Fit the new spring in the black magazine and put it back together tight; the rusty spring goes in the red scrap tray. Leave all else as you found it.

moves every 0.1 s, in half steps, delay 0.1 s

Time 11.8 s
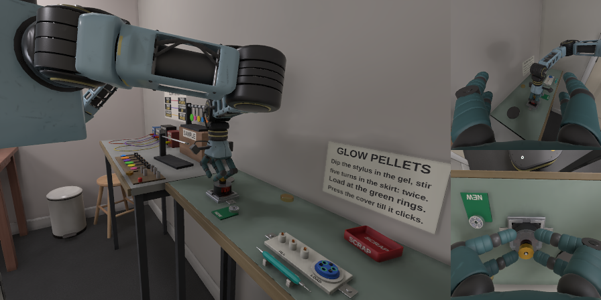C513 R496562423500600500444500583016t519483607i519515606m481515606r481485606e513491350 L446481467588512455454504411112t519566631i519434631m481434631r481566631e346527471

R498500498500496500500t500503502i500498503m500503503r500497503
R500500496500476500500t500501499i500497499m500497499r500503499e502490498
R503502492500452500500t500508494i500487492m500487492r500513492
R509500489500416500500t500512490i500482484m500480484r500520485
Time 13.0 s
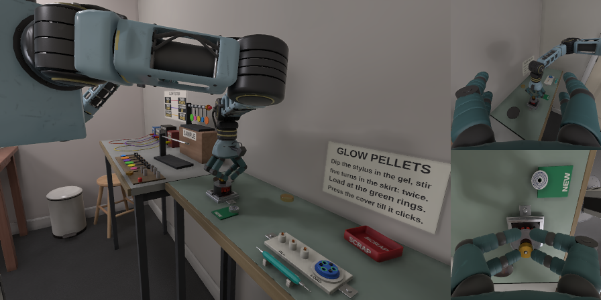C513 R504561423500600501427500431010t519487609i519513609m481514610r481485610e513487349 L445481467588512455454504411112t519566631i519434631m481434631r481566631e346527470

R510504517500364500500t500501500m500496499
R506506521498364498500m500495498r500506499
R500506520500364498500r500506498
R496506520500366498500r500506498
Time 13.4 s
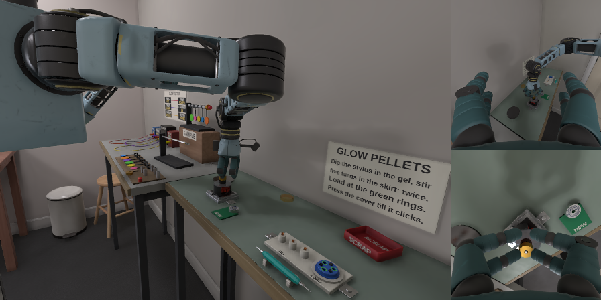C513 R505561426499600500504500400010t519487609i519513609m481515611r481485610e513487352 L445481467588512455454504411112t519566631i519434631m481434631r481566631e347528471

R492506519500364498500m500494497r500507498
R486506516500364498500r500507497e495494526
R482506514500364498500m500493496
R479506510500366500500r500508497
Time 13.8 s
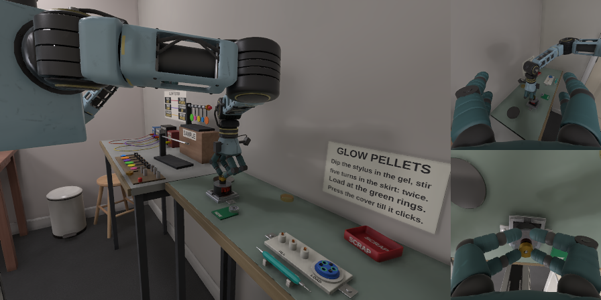C513 R503561430500600500578500437009t519487609i519513609m481515611r481485610e512486356 L445481467588512455454504411112t519566631i519434631m481434631r481566631e346528471

R477506505500364500500r500508496
R476506501502364500500m500492495
R476506497502364500500r500509496
R477506491502366500500m500491495
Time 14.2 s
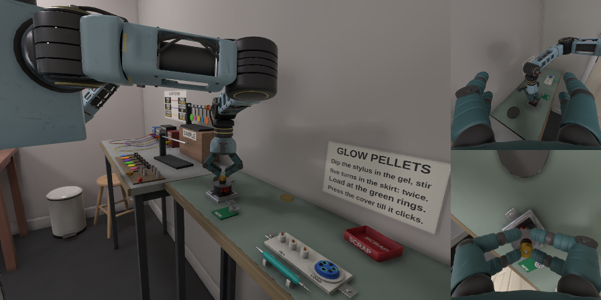C513 R499561431500600500599500517009t519487609i519513609m481515610r481486610e512486358 L445481467588512455454504411112t519566631i519434631m481434631r481566631e346528471

R477506487500366500500m500491494r500509495
R482506484500364500500m500490494e501496494
R484506480500364500500r500510495e503492490 Le502500498
R491504477500364502500
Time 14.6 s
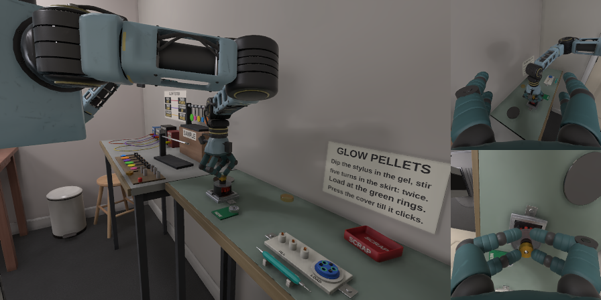C513 R496561429501600500561500579009t519487609i519513609m481515610r481486610e512486357 L445481467588512455454504411112t519566631i519434631m481434631r481566631e346527471

R495504477500372502500m500489493r500510494
R498504484500412502500
Rm500488492r500511494
R500506496500488500500
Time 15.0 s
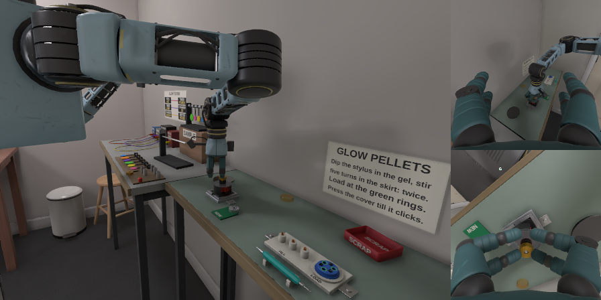C513 R495561426500600500497500600009t519487609i519513609m481515610r481486610e513484354 L445481467588512455454504411112t519566631i519434631m481434631r481566631e347528471

Rr500511493
Rm500487491
Rt500494500i500506500m500493492r500506494
R500504498500504502500t500489500i500510500m500498493r500500495
R500504500500510502500m500500493r500499495
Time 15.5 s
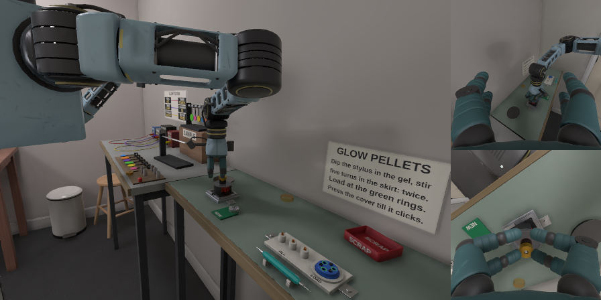C513 R495561426501600500495500600015t519484609i519515609m481515609r481485609e513485354 L445481467588512455454504411112t519566631i519434631m481434631r481566631e347528470

R500502502500526502500t500495500i500506500m500501495r500497497
R497500506500546500500m500502498r500496499
R499498512500580500500m500505502r500494502
R502498516500610500500m500506505r500495503
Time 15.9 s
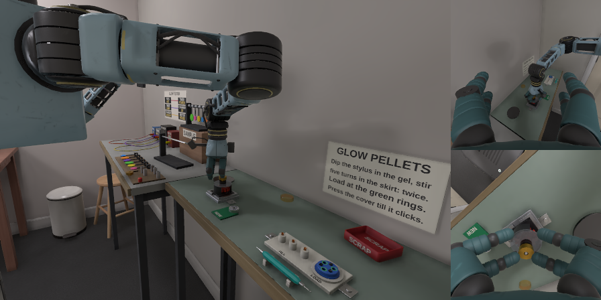C513 R495562427500600500515500599030t519477609i519523609m481516604r481482606e513485355 L446481467588512455454504411112t519566631i519434631m481434631r481566631e347528471

R508498519500628500500m500506505r500496503e496502518
R514500516500634500500e496502516
R517500512502636500500e497502512
R519500508502636498500e500502504
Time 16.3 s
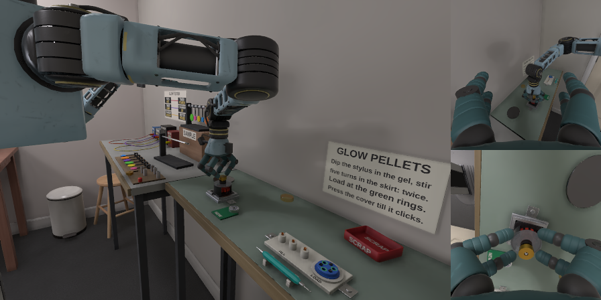C513 R497562430499600499581501559030t519477609i519523609m481522609r481478609e512486358 L446481467588512455454504411112t519566631i519434631m481434631r481566631e346527470

R520498502500636498500
R522498499500636500500
R523498495500634500500
R519500490500634500500
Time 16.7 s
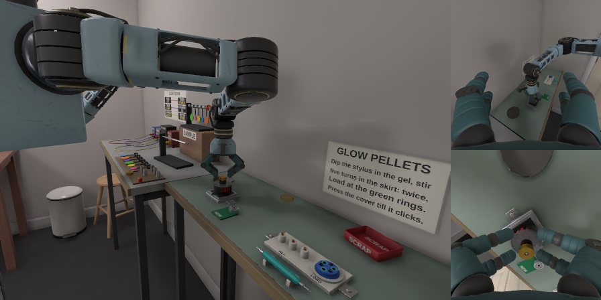C513 R501562431500600500599500488030t519477609i519523609m481523609r481478609e512486358 L446481467588512455454504411112t519566631i519434631m481434631r481566631e347528471

R518500484500636500500
R515500480500636500500
R511500477500636500500e502500480
R507500477500634500500e502498482
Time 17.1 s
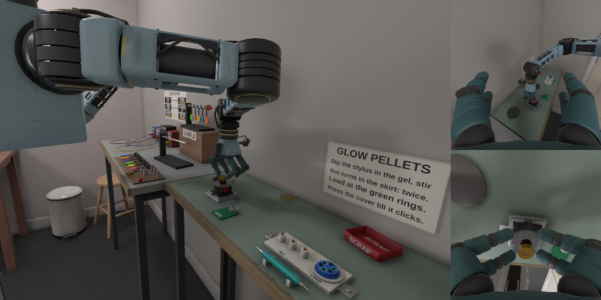C513 R504562429499600500556501417030t519477609i519523609m481523609r481478609e513487355 L446481467588512455454504411112t519566631i519434631m481434631r481566631e347528471

R501500476500634500500e502498484
R495502475498636500500e502504482
R491498477498636500500e502504482
R486498480500636500500e502504486
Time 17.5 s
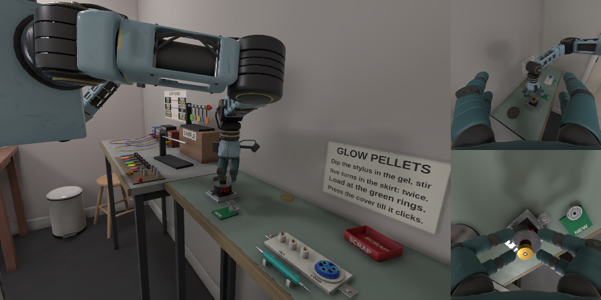C513 R505562425500600501475500403030t519477609i519523609m481523609r481478609e513487351 L446481467588512455454504411112t519566631i519434631m481434631r481566631e346527470

R484498482500636500500e501504488
R482500486500636500500e501504494
R479500489500636502500e500502498
R476500495500636502500
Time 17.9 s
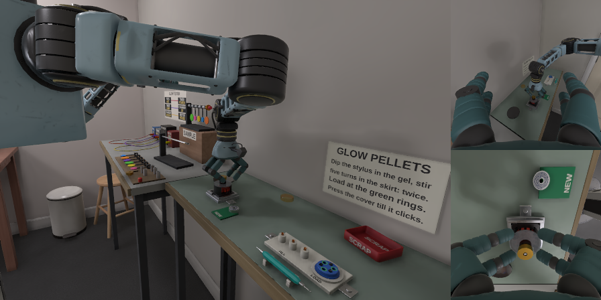C513 R502562422500600501411500455030t519477609i519523609m481523609r481478609e513488348 L446481467588512455454504411112t519566631i519434631m481434631r481566631e347528470

R476498499500634502500
R475498503498634500500
R479498510500636500500
R482500512500628500500
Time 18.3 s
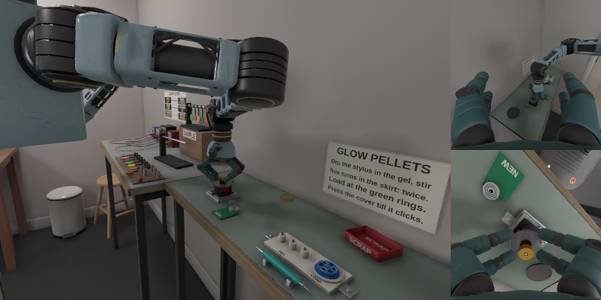C513 R498562422500600500407500538030t519477609i519523609m481523609r481477609e513489348 L446481467588512455454504411112t519566631i519434631m481434631r481566631e347528471

R489500511500588500500
R494500503500544502500
R498500500
hold
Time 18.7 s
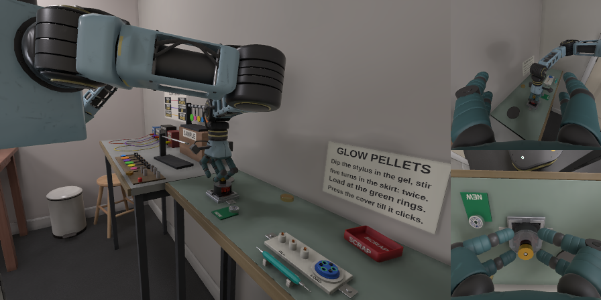C513 R496562424500600500445500583030t519477609i519523609m481523609r481478609e513490350 L446481467588512455454504411112t519566631i519434631m481434631r481566631e347528471

hold
hold
hold
R498498498500496498500t500505500i500495500m500495500r500505500
R498498498500494498500
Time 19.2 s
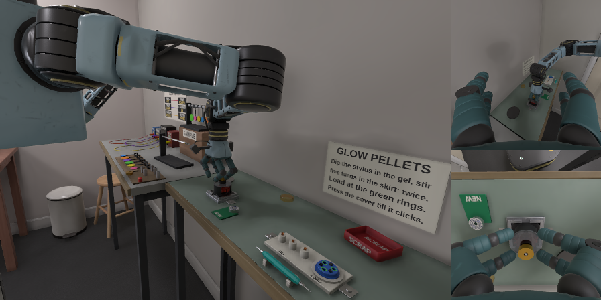C513 R496562424500600500445500584028t519478609i519522609m481522609r481478609e513490350 L446481467588512455454504411112t519566631i519434631m481434631r481566631e347528471

Rt500505500i500495500m500495500
R500500498t500505500i500495500m500495500r500505500
Rt500502499i500498499m500498499r500502499
R500500496500496500500t500502498i500497498m500496498r500504498
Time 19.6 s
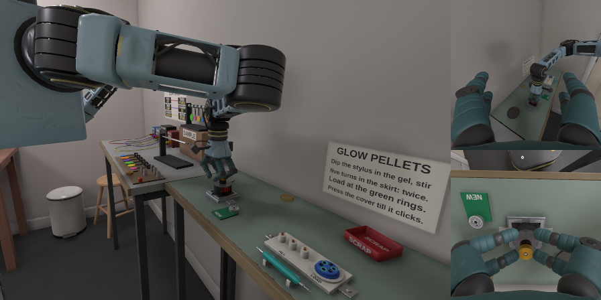C513 R496562423500600500444500583016t519484609i519516609m481517609r481483609e513490350 L446481467588512455454504411112t519566631i519434631m481434631r481566631e347528471

R501500494500478500500m500497497r500503498
R503500492500452500500t500502499i500496498m500495497r500505498
R509500489500416500500i500497499m500495498e503486490
R514500486500388500500
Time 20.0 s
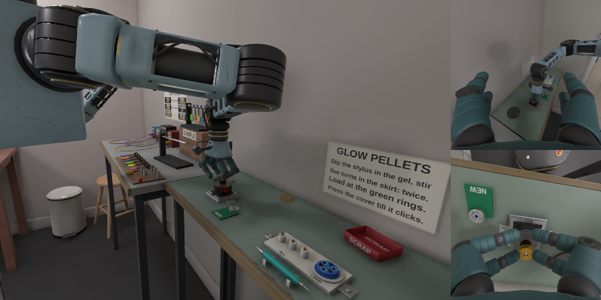C513 R497562423500600500429500570012t519486607i519514607m481516608r481484608e513490350 L446481467588512455454504411112t519566631i519434631m481434631r481566631e347528471

R518500488500372500500t500501500
R521500492498366500500
R522502499498366500500t500501500i500499500m500496499r500505498
R522502503500364500500t500502499i500498499m500495498
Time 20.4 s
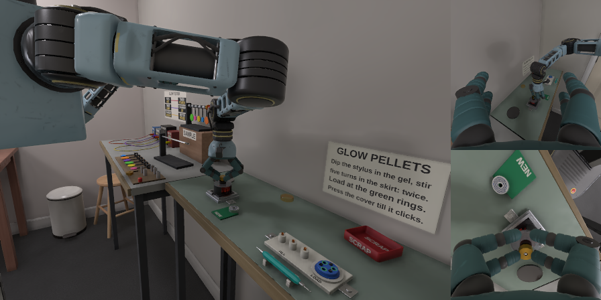C513 R500562421500600500400500499010t519487607i519513607m481515608r481484608e513488348 L446481467588512455454504411112t519566631i519434631m481434631r481566631e347528471

R519502508500364498500i500497499m500494498r500506497
R517502512500364498500t500502499i500497499m500494497r500507497e498494516
R512502516500366498500t500498502i500503503m500499501r500502501e497494522
R510502519500366498500m500499502e497494524
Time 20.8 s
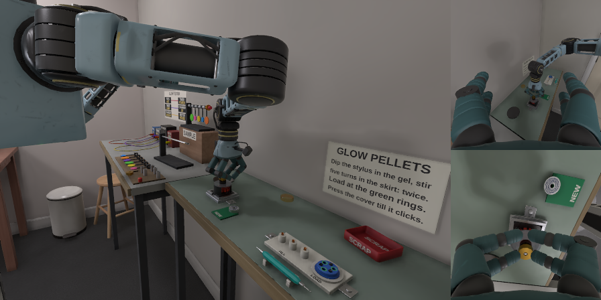C513 R504562423500600500435500424005t519489606i519510606m481515608r481484608e513488348 L446481467588512455454504411112t519566631i519434631m481434631r481566631e347528470

R504502521500364498500r500503501e497500526
R499502522500364498500e497498528
R493504521498364498500
R489504521498364498500
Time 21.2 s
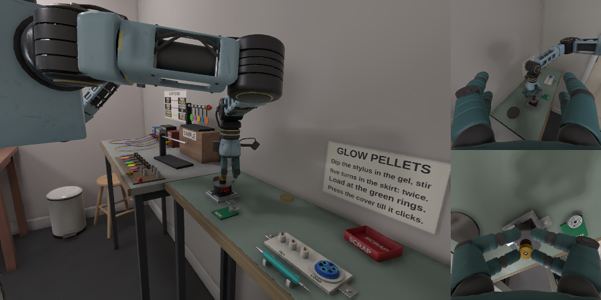C513 R505561427500600500525500403011t519486609i519514609m481515609r481485609e513486353 L446481467588512455454504411112t519566631i519434631m481434631r481566631e346528470

R484504518500364498500m500498501r500504500
R482504514500366500500
R479504510500366500500
R477504505500364500500r500504499
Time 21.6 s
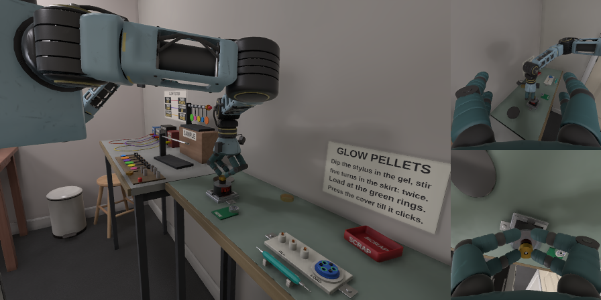C513 R503561430500600500584500445012t519486609i519514609m481515610r481485610e512486356 L445481467588512455454504411112t519566631i519434631m481434631r481566631e346528470

R476506501502364500500m500497500e499494506
R474506495502364500500
R477506491502366500500r500504498
R479506487500366500500m500496499
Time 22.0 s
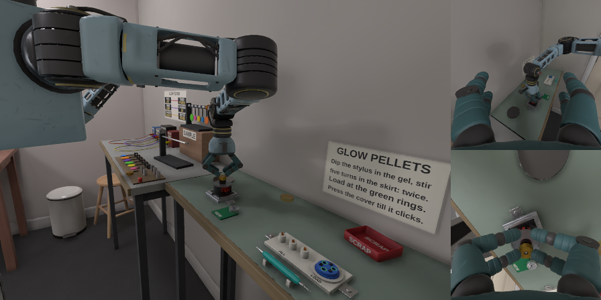C513 R499561431501600500596499527012t519486609i519514609m481515610r481485610e512485358 L445481467588512455454504411112t519566631i519434631m481434631r481566631e347528471

R482506482500364500500
R485506478500364500500r500505498
R491506477500364502500
R497506475498374502500r500505497e504492484
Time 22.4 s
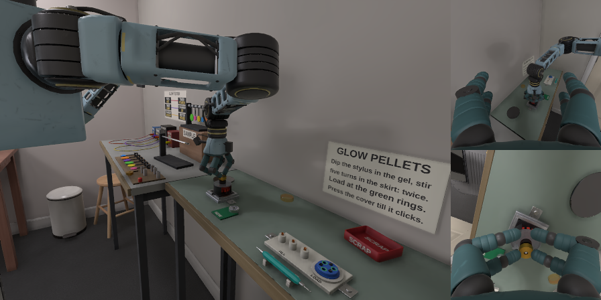C513 R495561428501600501533499594012t519486609i519514609m481515610r481485610e513485356 L445481467588512455454504411112t519566631i519434631m481434631r481566631e347528471

R500506482498412502500m500496498
Rm500495498
R500504496500488502500r500506497
hold
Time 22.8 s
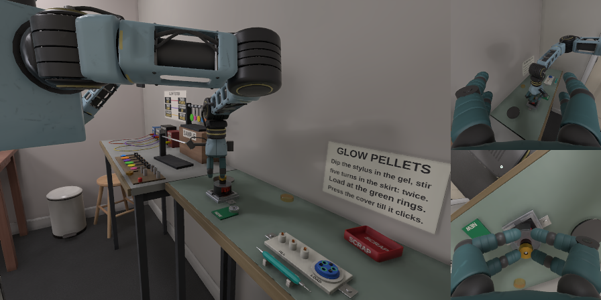C513 R495561426501600500495500600012t519486609i519514609m481515609r481485610e513484355 L445481467588512455454504411112t519566631i519434631m481434631r481566631e347528471

Rr500506497
Rt500493500i500506500m500501498r500500497
R502504498500504500500t500490500i500509500m500506498r500496497
R502504500500510500500m500507499r500494498
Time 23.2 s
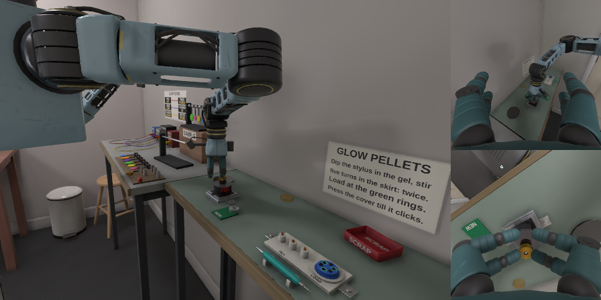C513 R495561426500600501494499600018t519483609i519516609m481515609r481485609e513484354 L445481467588512455454504411112t519566631i519434631m481434631r481566631e347528471

R500502502500526500500m500508500r500493500
R497500506500546502500m500504501r500495501
R499498512500580500500m500502501r500497502
R502498516500610500500
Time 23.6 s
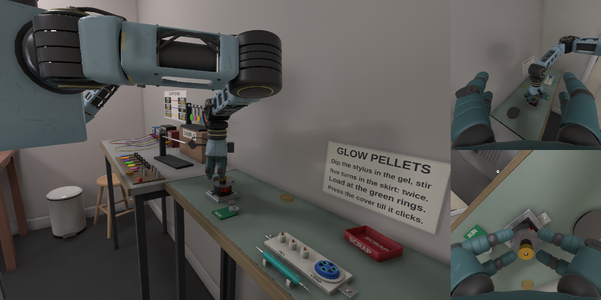C513 R495562427500600500514500599030t519477609i519523609m481523608r481478608e513484355 L446481467588512455454504411112t519566631i519434631m481434631r481566631e347528471

R508498517500628500500
R512500516502634500500
R517500512502636500500
R519500508502636500500e497502510
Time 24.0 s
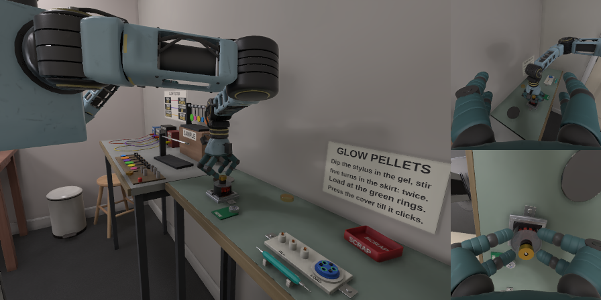C513 R498562430500600500587500550030t519476609i519523609m481523609r481477609e512486358 L446481467588512455454504411112t519566631i519434631m481434631r481566631e347528471

R522498505500636500500e500496502
R522498499500636500500 Le500498498
R521500494500634500500
R521498490500634498500
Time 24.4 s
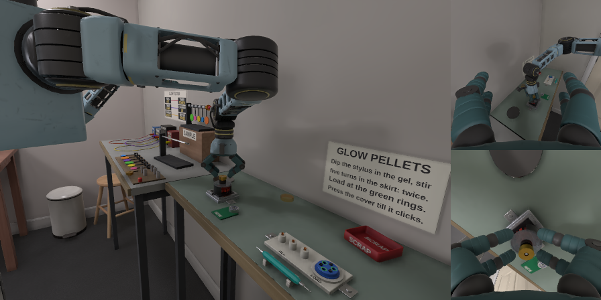C513 R502561431500600500595500468030t519476609i519523609m481523609r481477609e512485358 L446481467588512455454504411112t519566631i519434631m481434631r481566631e347528471

R518500484500636498500
R514498482500636498500
R511498479502636500500
R505500476502634500500
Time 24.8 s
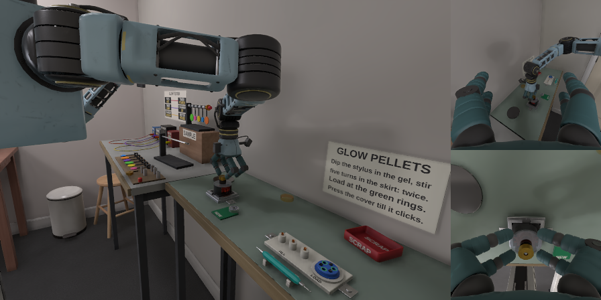C513 R505562429500600500547500412030t519476609i519523609m481523609r481477609e513486355 L446481467588512455454504411112t519566631i519434631m481434631r481566631e346528470

R501500474500634500500
R495500475500636500500
R493498477500636500500
R488498478500636500500
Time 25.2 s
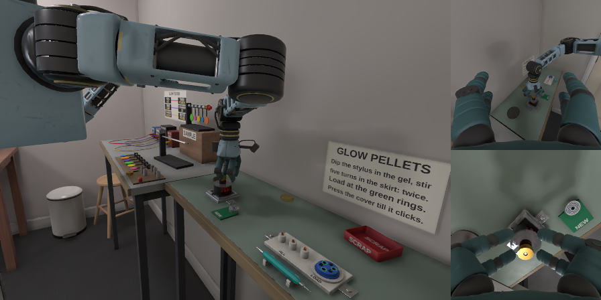C513 R505562424500600501465501406030t519476609i519523609m481523609r481477609e513487351 L446481467588512455454504411112t519566631i519434631m481434631r481566631e346528470

R484500482500636502500
R480500485500636502500e501502494
R477500491500636500500
R476498495500636500500
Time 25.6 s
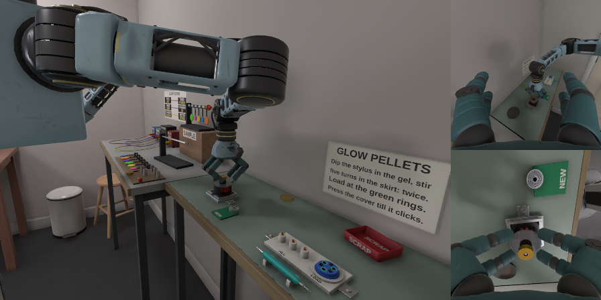C513 R501562421500600500403500475030t519476609i519523609m481523609r481477609e513488348 L446481467588512455454504411112t519566631i519434631m481434631r481566631e347528471

R476498499500634500500
R477498503500634502500
R479500508500636502500e498502514
R482500512500628500500
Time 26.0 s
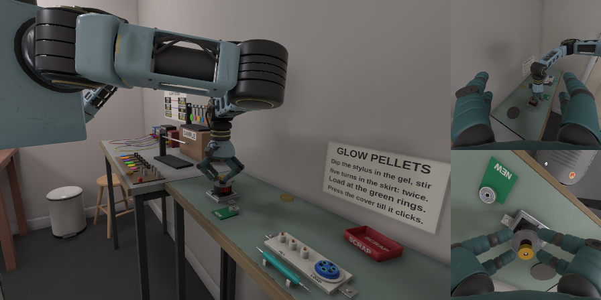C513 R498562422500600500412500547030t519476609i519523609m481523609r481477609e513489348 L446481467588512455454504411112t519566631i519434631m481434631r481566631e347528471

R489498511500588500500
R493500505500544500500
hold
R498500498502502500500
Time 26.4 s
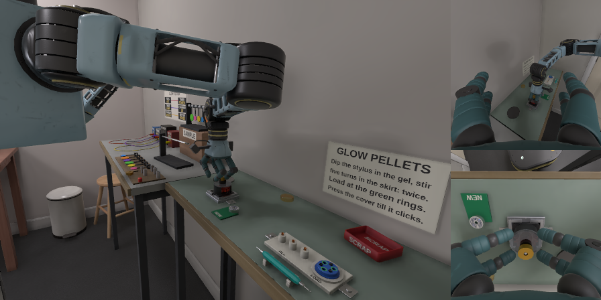C513 R496562424500600500446501584030t519476609i519523609m481523609r481477609e513489351 L446481467588512455454504411112t519566631i519434631m481434631r481566631e347528471

hold
hold
R500498498500496500500t500505500i500495500m500495500r500505500
R500498498500494500500
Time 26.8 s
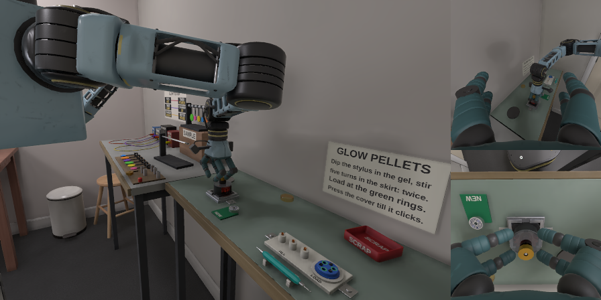C513 R496562423500600500445500584029t519477609i519522609m481522609r481478609e513489351 L446481467588512455454504411112t519566631i519434631m481434631r481566631e347528471

Rt500505500i500495500m500495500r500505500
Rt500505500i500495500m500495500r500505500
Rt500505500i500496500m500495500r500505500
R498500498500496500500t500501499i500496498m500496498r500504498
